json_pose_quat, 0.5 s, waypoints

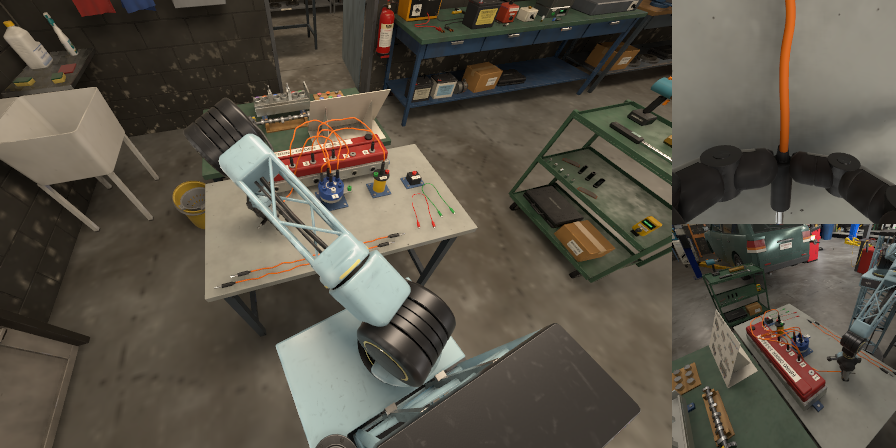R 777 125 40, -11 -1 -99, -83 -54 10, 7, tips 0 -17 156, 30 112 167, 0 13 159, -30 112 167. Base. Camera 6 171 974, 53 -27 -81, -45 -89 0
{"arm": {"position": [0.777, 0.125, 0.040], "rotation": [0.033, 0.877, -0.476, -0.047], "gripper": 0.007, "thumb": [0.000, -0.017, 0.156], "index": [0.030, 0.112, 0.167], "middle": [0.000, 0.013, 0.159], "ring": [-0.030, 0.112, 0.167]}, "base": [0.000, 0.000, 0.000]}

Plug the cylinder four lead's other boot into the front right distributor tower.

{"arm": {"position": [0.774, 0.035, 0.163], "rotation": [0.045, 0.958, -0.284, -0.018], "gripper": 0.000, "thumb": [0.000, 0.001, 0.146], "index": [0.030, 0.101, 0.174], "middle": [0.000, -0.015, 0.139], "ring": [-0.030, 0.098, 0.175]}}
